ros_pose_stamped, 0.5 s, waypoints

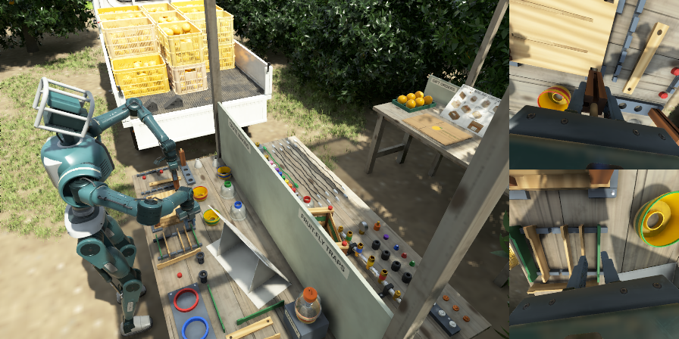R 436 -248 85, -1 0 -100, 98 21 -1, 26. L 448 117 126, 0 0 -100, 2 100 0, 30. Base. Camera 268 -1409 1297, 33 72 -61, 91 -41 0
right_pose: {position: {x: 0.4360, y: -0.2482, z: 0.0852}, orientation: {x: -0.628, y: -0.778, z: 0.004, w: 0.005}}
right_gripper: {position: 0.0258}
left_pose: {position: {x: 0.4482, y: 0.1173, z: 0.1259}, orientation: {x: -0.010, y: -1.000, z: 0.001, w: 0.001}}
left_gripper: {position: 0.0296}
base: {forward: 0.0000, left: 0.0000, turn_left: 0.000}

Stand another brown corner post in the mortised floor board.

right_pose: {position: {x: 0.4464, y: -0.2691, z: 0.0745}, orientation: {x: -0.707, y: -0.707, z: 0.004, w: 0.006}}
left_pose: {position: {x: 0.4478, y: 0.1159, z: 0.1238}, orientation: {x: -0.002, y: -1.000, z: 0.000, w: 0.001}}
left_gripper: {position: 0.0000}
base: {forward: 0.0000, left: 0.0001, turn_left: 0.000}
